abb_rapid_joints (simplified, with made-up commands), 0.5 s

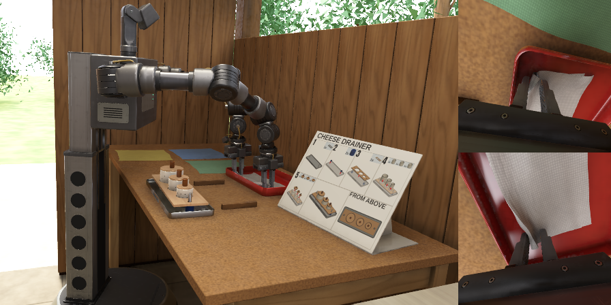R joints 95 3 -129 64 -53 18 -142, 636 -112 23, 6 3 -100, 88 48 7, 20. L joints 94 5 -117 92 -65 0 115, 515 67 25, 6 3 -100, 88 47 7, 20. Torso joints 714. Base. Camera 522 -1693 458, -3 98 -19, 100 4 6
T_ROB_R: MoveAbsJ [95.1,3.0,-128.8,64.2,-53.0,17.8,-141.9], v10, fine, tool0;
T_ROB_R: g_MoveTo 20.5;
T_ROB_L: MoveAbsJ [94.1,4.8,-116.8,91.7,-65.0,-0.3,115.1], v10, fine, tool0;
T_ROB_L: g_MoveTo 20.2;
Set_torso [713.7];
Set_base [0.0,0.0,0.0];

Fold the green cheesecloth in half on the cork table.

T_ROB_R: MoveAbsJ [97.5,4.2,-127.4,66.7,-54.6,18.0,-141.4], v50, fine, tool0;
T_ROB_R: g_MoveTo 36.4;
T_ROB_L: MoveAbsJ [96.2,5.1,-115.1,93.6,-66.7,1.0,116.6], v50, fine, tool0;
T_ROB_L: g_MoveTo 36.2;
Set_torso [717.3];
Set_base [0.2,0.0,0.0];
